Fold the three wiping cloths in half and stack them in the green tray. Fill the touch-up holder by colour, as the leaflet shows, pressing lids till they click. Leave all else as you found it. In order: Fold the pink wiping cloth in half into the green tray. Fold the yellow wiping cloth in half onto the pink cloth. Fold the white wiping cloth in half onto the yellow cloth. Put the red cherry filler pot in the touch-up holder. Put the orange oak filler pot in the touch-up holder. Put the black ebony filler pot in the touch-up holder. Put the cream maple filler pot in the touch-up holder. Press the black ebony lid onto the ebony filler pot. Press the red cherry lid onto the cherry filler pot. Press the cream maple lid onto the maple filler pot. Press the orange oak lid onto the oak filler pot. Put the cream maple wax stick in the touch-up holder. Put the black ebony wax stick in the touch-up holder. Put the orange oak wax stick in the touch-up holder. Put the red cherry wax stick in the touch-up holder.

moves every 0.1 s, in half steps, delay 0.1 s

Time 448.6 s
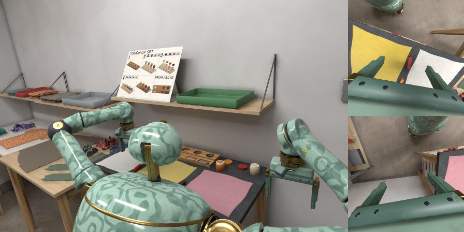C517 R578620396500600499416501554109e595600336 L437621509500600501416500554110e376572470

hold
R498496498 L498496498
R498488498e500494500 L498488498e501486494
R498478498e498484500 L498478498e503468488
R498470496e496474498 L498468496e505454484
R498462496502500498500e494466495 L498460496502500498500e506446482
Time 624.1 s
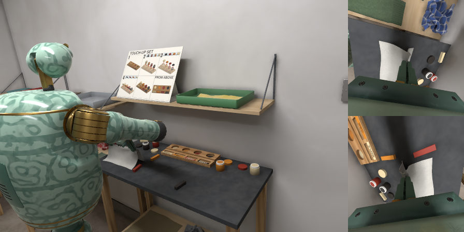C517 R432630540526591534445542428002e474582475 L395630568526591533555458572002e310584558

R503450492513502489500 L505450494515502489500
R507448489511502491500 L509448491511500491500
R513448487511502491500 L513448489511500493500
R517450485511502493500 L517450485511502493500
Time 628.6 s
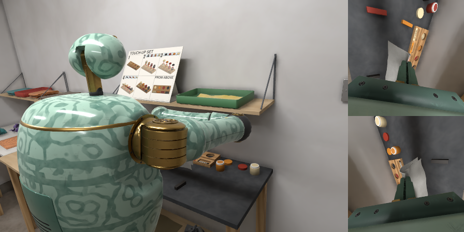C517 R502606484538579548451561438002e545566423 L466606513538579547549439563002e382581516

R510488495502500498500 L510488495502500498500
R521476490507500495500 L523476490506500497500
R535460485509500493500 L535460485511500493500
R544450482511500491500 L544450482511500491500
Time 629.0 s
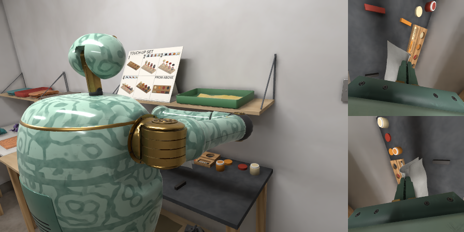C517 R504604483539578549452563439002e547564422 L468604512539578549548438562002e385581517

R546442480511502489500 L546444480513500491500
R544440482511502489500 L544442480513500491500
R542438484513500489500 L542440482513500491500
R540438483513500489500 L540438483513502491500
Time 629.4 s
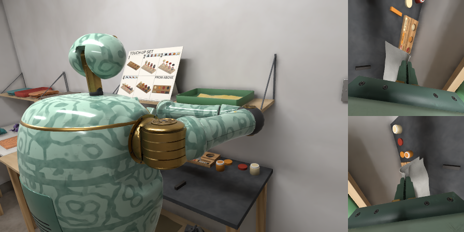C517 R513592479544571555456570444002e553557415 L477592508544571555544429556002e399577519

R540436481511500491500e521472464 L540436483513502489500
R536434483511502491500e519474466 L536434483511500489500e548432506
R533432485511502491500 L533432485511500491500e542414506
R533432485511500491500 L531432485511500493500e536410503
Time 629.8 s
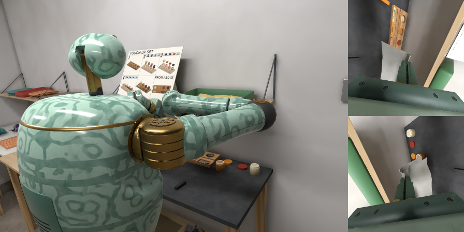C517 R521579476548563561461578451002e558551408 L486579505549562561539422549002e410566520

R531430485511500491500 L529432485511500491500e535424495
R529430487511500491500 L529430487511500491500e531436493
R527430488511500491500 L527430488511500493500e525432490
R527430488511500491500 L525428490509500493500e521430486
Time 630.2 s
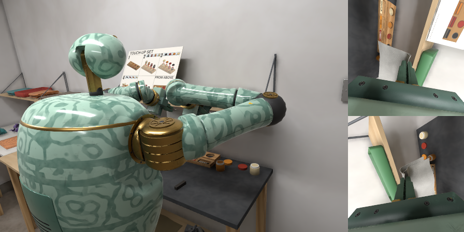C517 R528565473552555566466584457002e562545401 L492565502552554566534416543002e418549520

R527428488509502493500 L525428488507500493500e519442486
R525430490 L525430490505502494500
R525430492502500496500 L525430492504500496500
R523430494504500496500 L523430494504500498500
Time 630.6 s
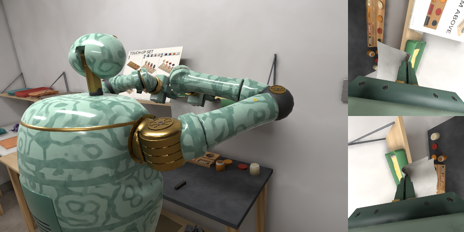C517 R534550471555549568469587462002e563539395 L498550500554549568530413538002e422537516

R523430494 L523428494504500496500
R522430496504500498500 L522430498
R524432504 L524432506502500496500e517482485
R527434512502500498500 L525434512e521494488
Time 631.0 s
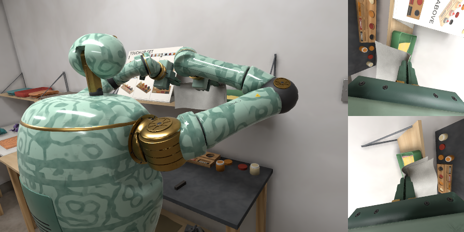C517 R539535470555546569471589464002e563534391 L503535499555547569529412537002e426528513

R532442525 L530440525
R533450531 L533450533
R528466529e494506524 L527464531
R518478520e496510520 L518476522
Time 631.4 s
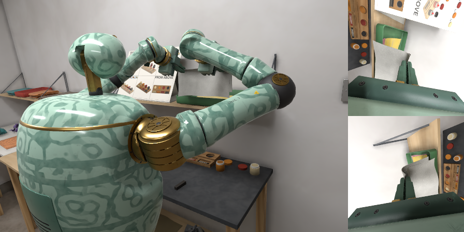C517 R545523475555546569471589464002e562532393 L509523504555546569528411537002e431527510

R509488509e497506512 L507488509
L500496502
L498498500502500500500
hold
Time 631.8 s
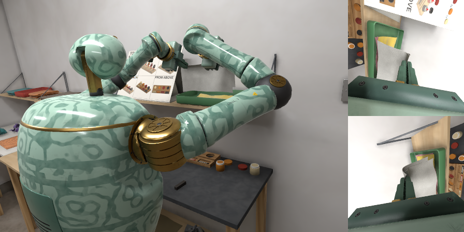C517 R548520478555545570472589464002e561533396 L512520507556546569528411536002e433529509

hold
hold
hold
hold
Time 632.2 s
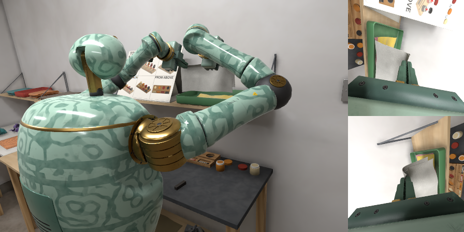C517 R548520478555545570472589465002e561533395 L512520507555546570528411536002e433529509

hold
hold
hold
hold
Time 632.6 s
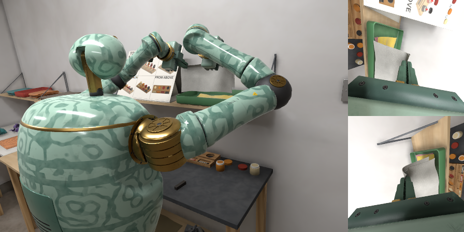C517 R548520478555545570472589465002e561533395 L512520507555546570528411536002e433529509

hold
hold
hold
hold
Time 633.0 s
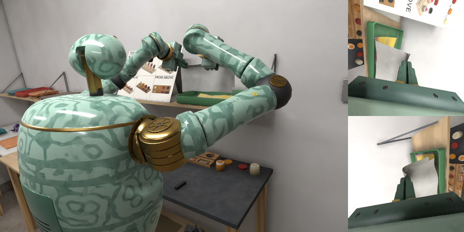C517 R548520478555545570472589465002e561533395 L512520507555546570528411536002e433529509

hold
hold
hold
hold
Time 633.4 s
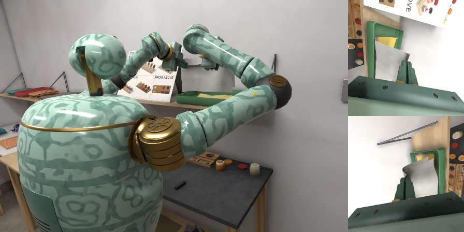C517 R548520478555545570472589465002e561533395 L512520507555546570528411536002e433529509

hold
hold
R505498507 L505498507
R513496515 L511496515
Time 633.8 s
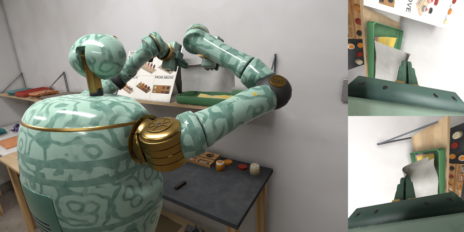C517 R548520478555545570472589465002e561533395 L512520507555546570528411536002e433529509

R522496526 L520496528
R529496533 L527496535
R531498537 L529496537
R531498537 L529496537
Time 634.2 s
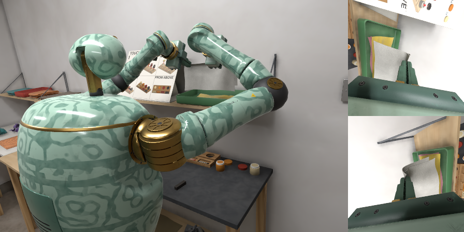C517 R553519484555546570471589464002e561535399 L517519513555546570529411536002e435531509

R531500535 L529498537
R529500535 L529500537
R531506535 L529506537
R529512535 L527510537
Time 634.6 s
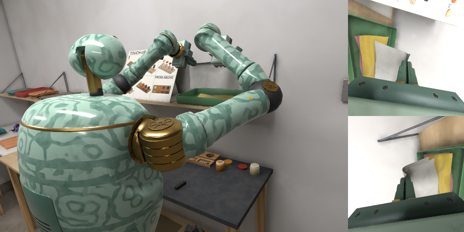C517 R559519492555546570471589464002e559537403 L523519521555546570529411536002e438534508

R529516535 L527514535
R529518533500502498500 L525516532
R527518533 L525518532
R527518533 L527518535
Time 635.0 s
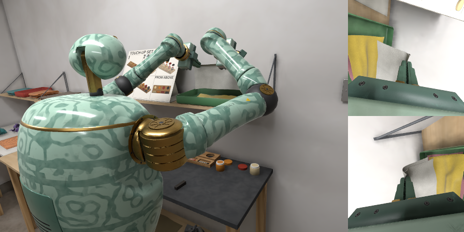C517 R565523500556545570472589464002e558541407 L529523528555546570528411536002e440536507

R529518533 L527516537
R529516533 L527514535
R529512533 L527512535
R527510533 L525510534
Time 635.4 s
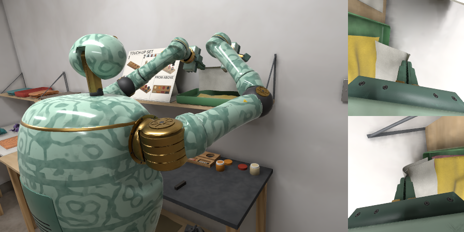C517 R571526507556545570472589464002e556543411 L535526536555546570529411536002e442537505

R524508526 L520506528
R515506517 L512504519
R507502507 L505500508
hold
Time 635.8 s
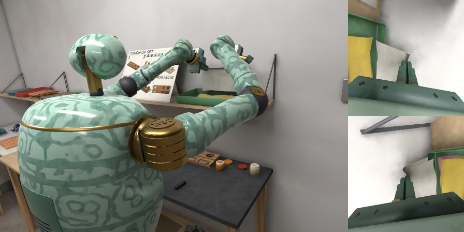C517 R575528513556545570472589465002e554543414 L539528541555546570528411536002e445537503

R500498498500500500500
hold
hold
hold
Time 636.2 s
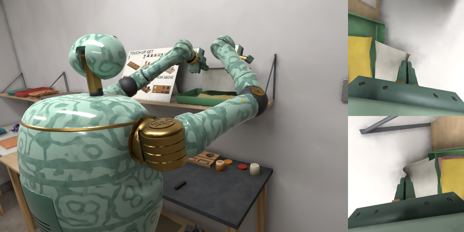C517 R575528513555545570472589465002e554543414 L539528541555546570528411536002e445537503

hold
hold
hold
hold
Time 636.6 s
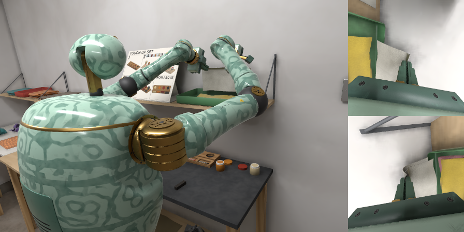C517 R575528513555545570472589465002e554543414 L539528541555546570528411536002e445537503

hold
hold
hold
hold
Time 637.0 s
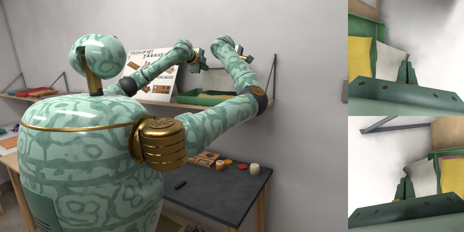C517 R575528513555545570472589465002e554543414 L539528541555546570528411536002e445537503

hold
hold
hold
hold
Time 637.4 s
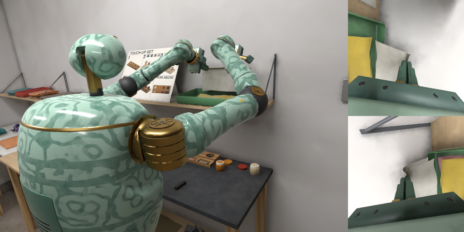C517 R575528513555545570472589465002e554543414 L539528541555546570528411536002e445537503

hold
hold
hold
hold
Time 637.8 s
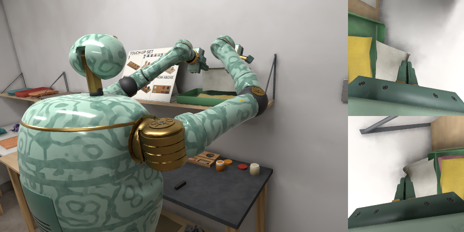C517 R575528513555545570472589465002e554543414 L539528541555546570528411536002e445537503

hold
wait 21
R499502494 L496504498
R495508492498500500500 L495508493
R491514489498500502500 L491514489498500502500
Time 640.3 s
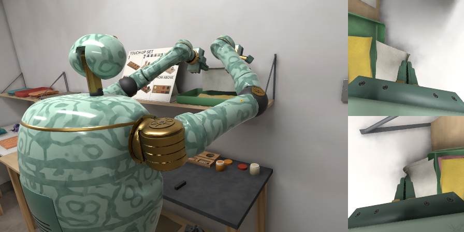C517 R575528512555545570472589465002e554543414 L539528541556546570528411536002e445537503

R489520485496500504500 L487518487496500504500
R487520483496500504500 L485522485496500504500
R487518483496502504500 L485520485496500504500
R487518483494502503500 L485518485495500506500
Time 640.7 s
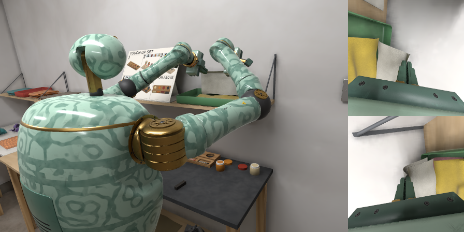C517 R573532510554548569470588462002e556545412 L537532538555548568530412538002e443540505

R486518481494500503500 L483518482493498505500
R486518481493500505500 L484518480493498505500
R484516480491500507500 L484516480491500507500
R484514480491500507500 L483516482491500507500
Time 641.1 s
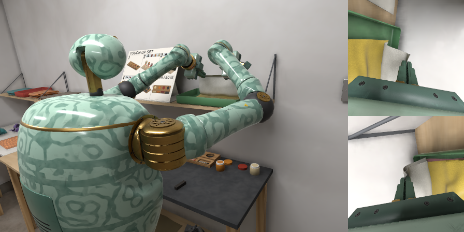C517 R570536506553552567467585459002e557547410 L534536535553553566533415541002e442542506

R484514480491500507500 L483516482491500507500
R486518481491500507500 L484518480491500507500
R486518481491500507500 L484518480491498507500
R486520481489500507500 L484520480491498507500
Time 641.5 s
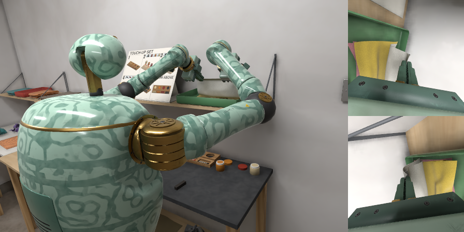C517 R567540502550559564463581454002e558547409 L531540531551559563537419546002e441544507

R486518481489502507500 L485520483491500507500
R485518483491502507500 L485520483491500509500
R485520483491500507500 L485520485491500509500
R485522483489500507500 L485520483491500507500
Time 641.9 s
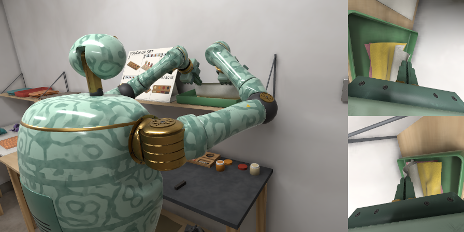C517 R564544498547565559459576449002e558547408 L528544527547566559541425551002e441545507

R485522483489500507500 L485520483491500507500
R485520483489500507500 L485522485489498509500
R485522483489500507500 L485522485489498509500
R487522483489500509500 L485522483489500509500
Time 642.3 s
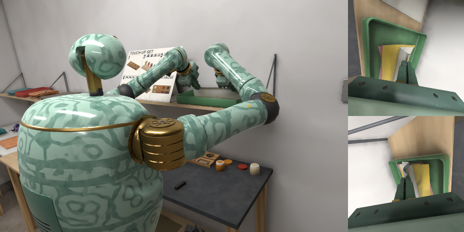C517 R561549495543572554455569444002e559547406 L525549524543572554545431556002e441546508

R487522485491500509500 L485522483489500509500
R485520485491500507500 L487522485491500507500
R487522485492500505500 L487520485493500505500
R491516487 L489516487496500504500
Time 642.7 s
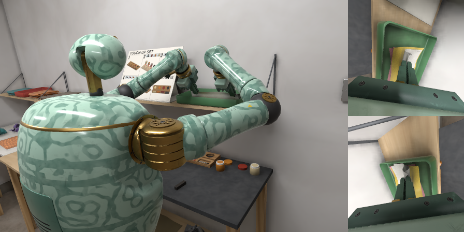C517 R559554492539578549452563439002e560547405 L523554520539578549549438561002e440546508

R493510491498500504500 L493510491496500504500
R496504496498500502500 L496504496
hold
hold
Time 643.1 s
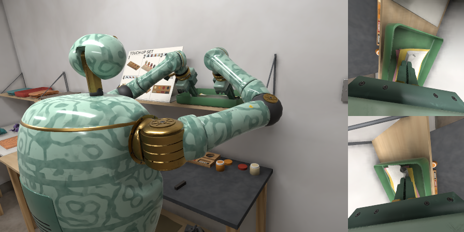C517 R557557490537580547450560438002e560547404 L521557519537580546550440563002e439547509

hold
R498498498
hold
hold
R500500502 L500500502
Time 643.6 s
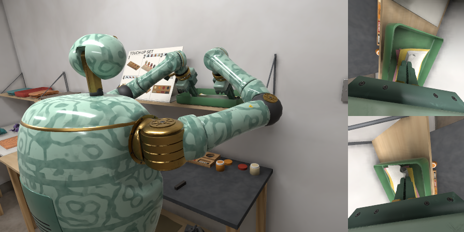C517 R557556490538580547450560437002e560547404 L521557519537580547550440563002e439547509

R502500504 L500500504
R503500506 L499500506
R503500508 L499500506502500498500
R503500510 L501500506
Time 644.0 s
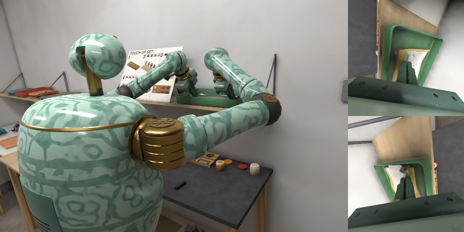C517 R558557491537580547450560437002e560547405 L521557520537580547550440563002e439547509

R503500510502500498500 L501500508
R503500510 L501500508
R503500508 L499500508
R503500506 L499500506
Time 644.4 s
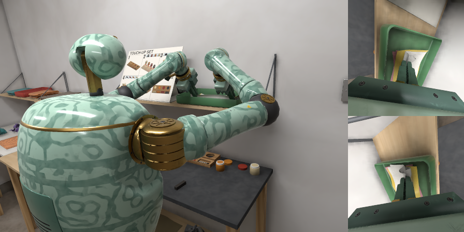C517 R559557493538579548451561438002e559548406 L522557521538580547550439562002e439548509

R502500504 L500500504502500498500
hold
R500500500
hold
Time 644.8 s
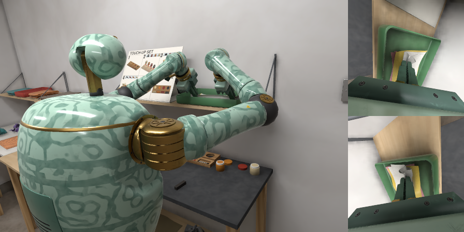C517 R559557494538579548451561438002e559548407 L522557522539579548549438562002e439549509

hold
R498498500500500500518 L498500500500498500518
hold
hold
L500498498
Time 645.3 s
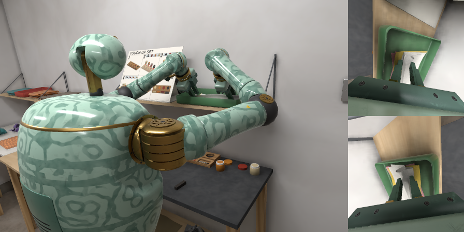C517 R559557495538579548451561438020e559548407 L522557522538579548549438562020e439548509

hold
R500498498
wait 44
R498500498 L498498498500500502500
R496500496498500502500 L496498498496500504500
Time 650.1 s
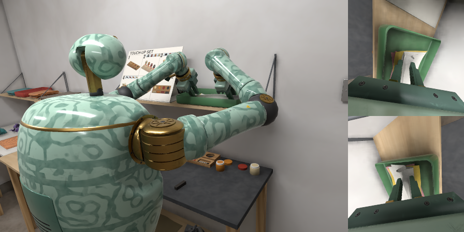C517 R559557494538579548451561438020e559548407 L522557522538579548549438562020e439548509

R493498491493500505500 L495498493493500505500
R489496489489500509500 L493498491489500509500
R485496485485500513500 L491496489485500511500
R485496483483500513500 L491496487483500513500
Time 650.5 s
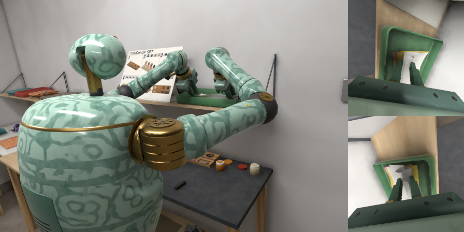C517 R558557493535583544449556435020e558546408 L521557521535583544551444565020e440546509

R487496485483500513500 L489496487483500515500
R487498487485500515500 L489496487483500515500
R487496487485500515500 L489496487485500513500
R489494487483500515500 L489496487485500513500
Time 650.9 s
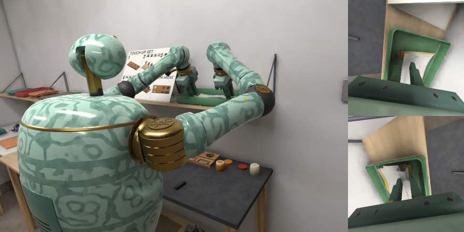C517 R555557490527590534444543429020e557541409 L519557519526591533556458571020e442541506

R489492487485500513500 L489492489485500513500
R491484491 L491484491
R495476493500500500500 L495476492500500500500
R497470494502500496500 L497470494504500496500
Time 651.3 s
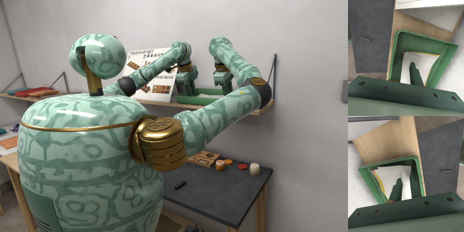C517 R554555488519595524441531426020e555536410 L517555516519595524559469575020e443536504

R496470496505500494500 L496468498504500496500
R498468498509500493500 L498468498509500493500
R500470500513500491500 L498472498513500489500
R500470500515500489500 L500472500515500487500
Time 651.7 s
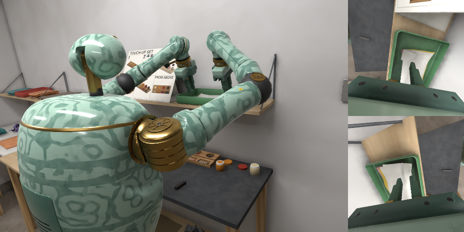C517 R553549487523593528442536427020e555533409 L517549516522593528558464573020e442533504

R498472500515500487500e507506493 L500472500515500487500
R500472500517500485500 L500472500515500487500
R502476500517500487500 L500474500515500487500
R500482500513500489500 L500480500513500489500e498510504
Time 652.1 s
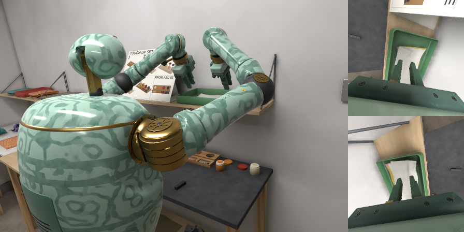C517 R553543487531587538446549432020e556533407 L517543516530587538554451568020e440532506

R500486500509500493500 L500488500509500493500
hold
L500498500
hold
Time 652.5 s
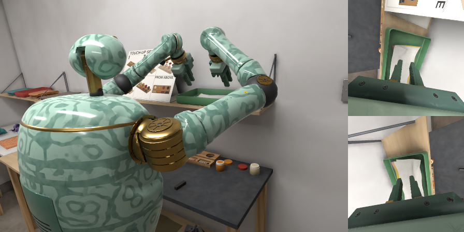C517 R553540487535582544449557435020e557534406 L517540516535583544551444565020e439534507

hold
R491498485500496496500 L485498491506504501500
R481496470499492490504 L470498479510510501504
R470494453499486484500 L450494470514516503500
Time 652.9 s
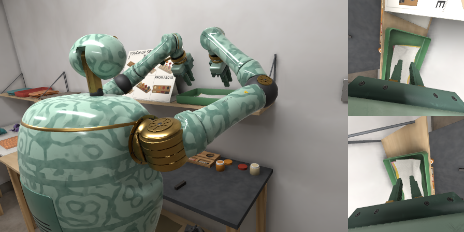C517 R553540486535582545450557435020e557534405 L516540515535582545552443564020e438534507

R463494445500480480503 L437494464518520506504
R465496445500476478500 L432496470522522506500
R470498449498476478504 L433502480521524510503e438482525
R478508456492474477500 L437512490521526514500
